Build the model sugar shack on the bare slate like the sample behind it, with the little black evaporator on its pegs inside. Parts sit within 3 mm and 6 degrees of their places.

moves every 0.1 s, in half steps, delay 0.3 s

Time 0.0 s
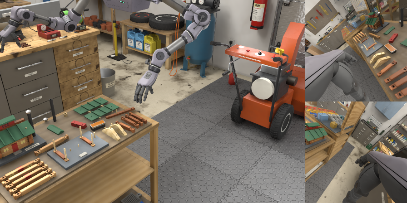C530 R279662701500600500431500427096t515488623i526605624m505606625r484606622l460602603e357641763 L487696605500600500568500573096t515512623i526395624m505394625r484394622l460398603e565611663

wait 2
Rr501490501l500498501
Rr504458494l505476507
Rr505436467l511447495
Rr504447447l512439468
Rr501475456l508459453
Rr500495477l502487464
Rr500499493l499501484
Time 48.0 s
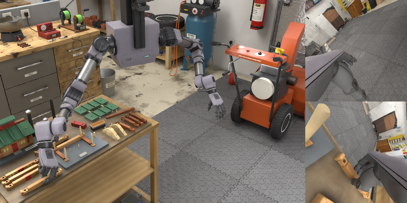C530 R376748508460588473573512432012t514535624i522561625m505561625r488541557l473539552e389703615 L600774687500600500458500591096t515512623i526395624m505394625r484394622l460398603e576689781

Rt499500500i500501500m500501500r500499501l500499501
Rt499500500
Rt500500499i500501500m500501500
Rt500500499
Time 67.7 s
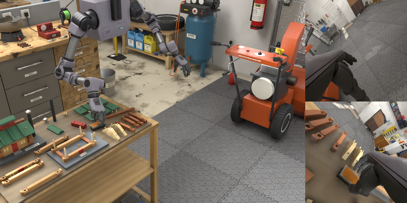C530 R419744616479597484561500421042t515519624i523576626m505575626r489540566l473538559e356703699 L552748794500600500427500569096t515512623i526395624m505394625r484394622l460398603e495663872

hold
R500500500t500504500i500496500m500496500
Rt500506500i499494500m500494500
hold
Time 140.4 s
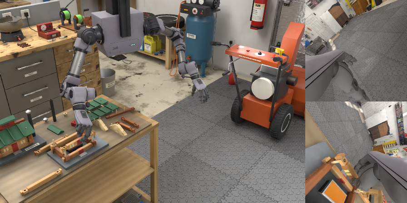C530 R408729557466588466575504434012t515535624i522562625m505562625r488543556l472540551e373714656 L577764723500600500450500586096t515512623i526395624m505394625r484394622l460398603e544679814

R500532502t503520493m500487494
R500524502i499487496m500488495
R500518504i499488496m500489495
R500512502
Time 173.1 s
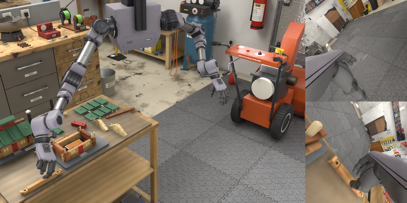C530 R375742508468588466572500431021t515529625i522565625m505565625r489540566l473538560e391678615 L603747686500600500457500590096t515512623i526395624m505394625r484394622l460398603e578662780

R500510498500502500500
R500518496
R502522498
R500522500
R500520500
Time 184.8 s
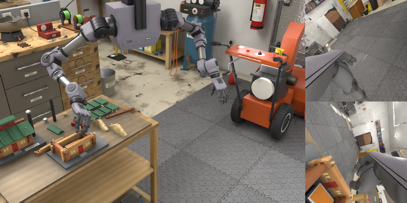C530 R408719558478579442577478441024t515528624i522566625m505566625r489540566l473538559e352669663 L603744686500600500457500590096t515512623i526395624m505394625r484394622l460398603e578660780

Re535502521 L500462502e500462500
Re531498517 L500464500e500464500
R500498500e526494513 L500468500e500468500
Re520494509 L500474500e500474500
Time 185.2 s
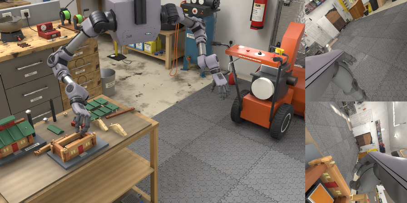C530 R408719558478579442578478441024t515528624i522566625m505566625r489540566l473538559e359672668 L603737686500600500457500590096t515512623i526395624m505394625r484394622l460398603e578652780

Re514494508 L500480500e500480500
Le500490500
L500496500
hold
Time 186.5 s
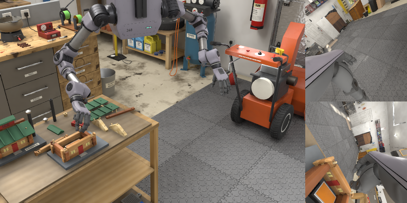C530 R407718564477578443576478439024t515528624i522566625m505566625r489540566l473538559e366671679 L604729689500600500459500591096t515512623i526395624m505394625r484394622l460398603e581644784

B473523486
B485512492
hold
hold
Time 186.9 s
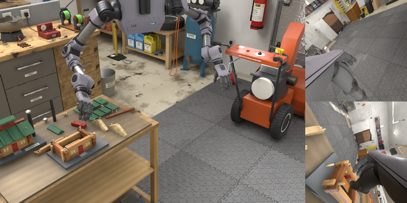C530 R406719592474579444573479435024t515528624i522566625m505566625r489540566l473538559e371671707 L609729705500600500464500593096t515512623i526395624m505394625r484394622l460398603e592644799

hold
hold
hold
hold
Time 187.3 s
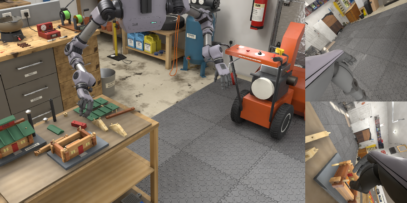C530 R405719597473578444572478434024t515528624i522566625m505566625r489540566l473538559e372671713 L610729707500600500466500594096t515512623i526395624m505394625r484394622l460398603e594644802

hold
R486506488508500500500m500501500
R467512475516498499500t500505499i500498500m500499500r500500499l500500499
R441518460520496499500t500501500i500499500m500500501r500501500l500499500
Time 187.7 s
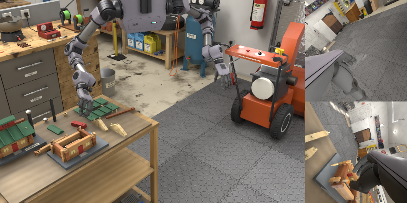C530 R405719596473579445572478434024t515528624i522566625m505566625r489540566l473538559e372671713 L610729706500600500466500594096t515512623i526395624m505394625r484394622l460398603e594644802

R419526455524496497500t500503500i500499500m500499500r500500499
R409532455524496497500t500507498i500496499m500497499r500500498l500500499
R406536453522496499500t500499500i500499500m500499500r500499500l500501500
R410542451520498499500i500501500r500500501
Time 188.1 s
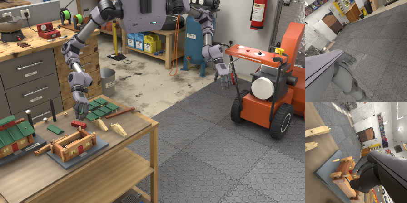C530 R400721593473583450573483433021t515529624i522566625m505566625r489540566l473538559e368667706 L610729707500600500466500594096t515512623i526395624m505394625r484394622l460398603e594644802

R418544451518498497500i500502501l500500501
R435544454514496498500
R447542458512496500500
R465540469508498500500
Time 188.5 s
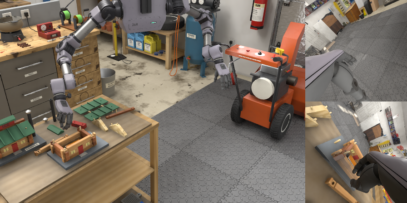C530 R378730582476591465574494433018t515531624i522564625m505565625r489540565l473538559e367662691 L610729707500600500466500594096t515512623i526395624m505394625r484394622l460398603e594644802

R481534481506500500500
R490522494504500502500
R496510500
hold
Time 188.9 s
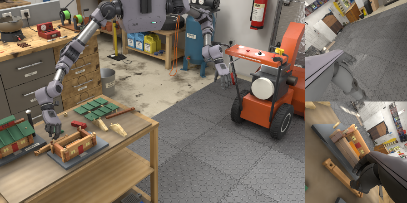C530 R367738574478594472576498435021t515529624i522565626m505565625r489540566l473538560e377664674 L610729706500600500466500594096t515512623i526395624m505394625r484394622l460398603e594644802

hold
hold
R498510498
R498518498
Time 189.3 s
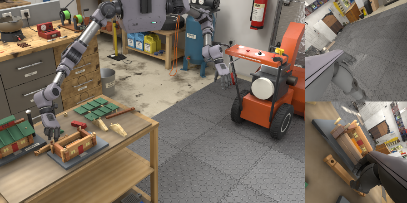C530 R365742573478594474576500435021t515529624i522565626m505565625r489540566l473538560e380665670 L610729706500600500466500594096t515512623i526395624m505394625r484394622l460398603e594644802

R500522498
R500522500
R500520500
R500518500
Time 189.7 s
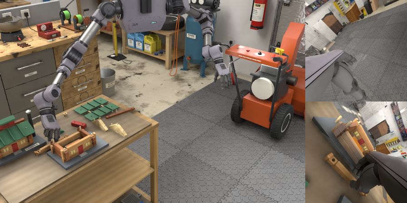C530 R365744573478594474576500435021t515529624i522565626m505565625r489540566l473538560e382665668 L610729707500600500466500594096t515512623i526395624m505394625r484394622l460398603e594644802

hold
hold
hold
Rt500501500i500497499m500498500
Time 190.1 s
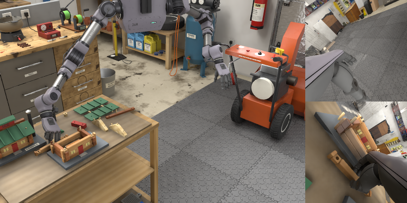C530 R365748573478594474576500435021t515529624i522565626m505565625r489540566l473538560e385665664 L610729706500600500466500594096t515512623i526395624m505394625r484394622l460398603e594644802

Rt500504500i499494499m500495500
hold
Rt500504500i500496500m500495500
Rt501507498i500498499m500497498
Rt502522492i499491496m500491495r500500497l500500498
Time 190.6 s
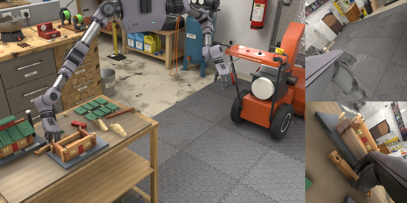C530 R365748573478594474576500435018t515530624i522562625m505563625r489540566l473538560e386665664 L610729706500600500466500594096t515512623i526395624m505394625r484394622l460398603e594644802

Rt504534484i499484493m500485491
R498486504t504536482i499482492m500483491r500500497l500500497
R498470508t505536482i498481492m500482491r500500497
R501450522r500500497l500500498
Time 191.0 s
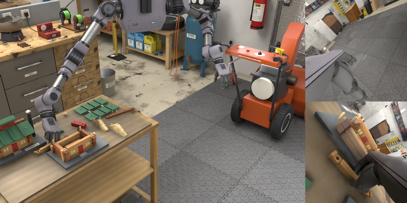C530 R365748573478594474576500435014t515531624i522561625m505561625r489540566l473538560e386665664 L610729706500600500466500594096t515512623i526395624m505394625r484394622l460398603e594644802

R511434530500502500500l500500498
R533422523500504500500i498480492r500500497l500500498
R554418506
R570430488500502500500r500501497l500501498
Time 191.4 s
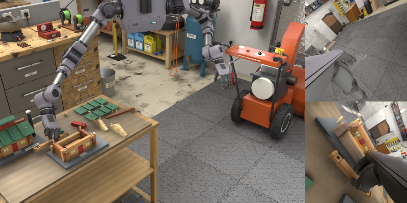C530 R365744574477594474576500435012t515534623i522561625m505560625r489540562l473538556e379665672 L610729706500600500466500594096t515512623i526395624m505394625r484394622l460398603e594643802

R571446476500502500500
R567466472500504498500
R555484476r500501499l500501498
R538506485
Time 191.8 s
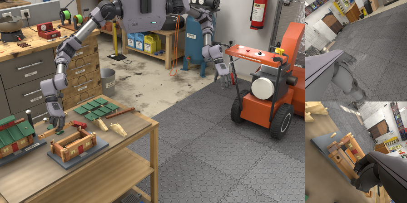C530 R375726577476594475574501433012t515534623i522561625m505560625r488540558l473538554e369661682 L610729707500600500466500594096t515512623i526395624m505394625r484394622l460398603e594643802

R524518491
R510516498r500501499l500501499
R502508500
hold
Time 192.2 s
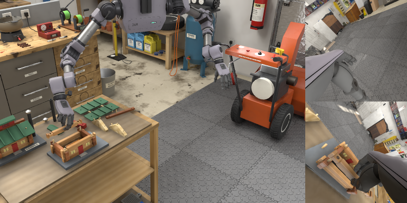C530 R386722572476594475573501432012t515534623i522561625m505560625r488542557l472539552e376667679 L610729706500600500466500594096t515512623i526395624m505394625r484394622l460398603e594644802

hold
hold
R500504500500498496500
R500506500500494494500
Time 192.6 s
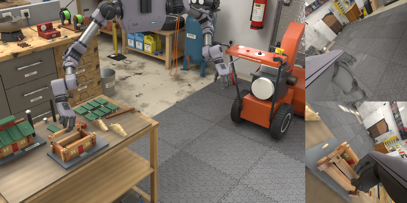C530 R388725572476594475573500432012t515534623i522561625m505560625r488543556l472540551e378668679 L610729706500600500466500594096t515512623i526395624m505394625r484394622l460398603e594644802

R500508498
R500508498
R500508500
R500508502
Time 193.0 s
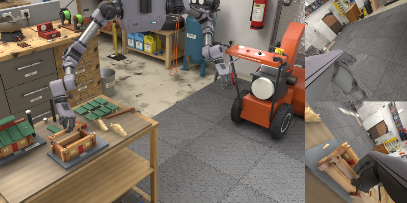C530 R388726572479594475575499434012t515534623i522561625m505560625r488543556l472540551e378668678 L610729707500600500466500594096t515512623i526395624m505394625r484394622l460398603e594644802

R500506500
R500506498
R500504500
R500504500
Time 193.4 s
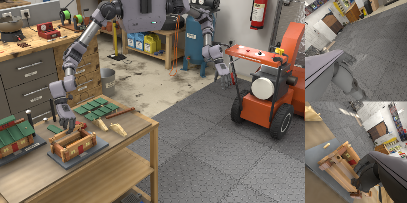C530 R388728572480595475575498434012t515534623i522561625m505560625r488543556l472540551e379668678 L610729706500600500466500594096t515512623i526395624m505394625r484394622l460398603e594644802

hold
R500502500
hold
hold
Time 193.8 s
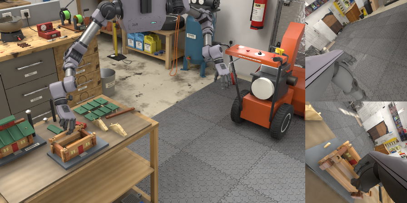C530 R388728572479595475575498434012t515534623i522561625m505560625r488543556l472540551e380669678 L610729706500600500466500594096t515512623i526395624m505394625r484394622l460398603e594644802

R500504502t505533484i498481492m500483492
R500506502t505530487i499482493m500484493
R500508504t504528488i499483493m500486493
R500510504t504526489i499484494m500486494
R500512504t504524490i499485494m500487494
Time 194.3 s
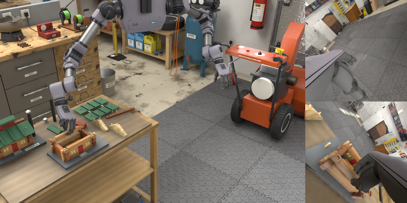C530 R388729572480595475575498434012t515534623i522561625m505561625r488543556l472540551e380669678 L610729706500600500466500594096t515512623i526395624m505394625r484394622l460398603e594644802

R500512504i499486495
R500512504t503523491m500488495
R500514504t502517494i499489496m500491496
Rt501506499i500496499m500497499
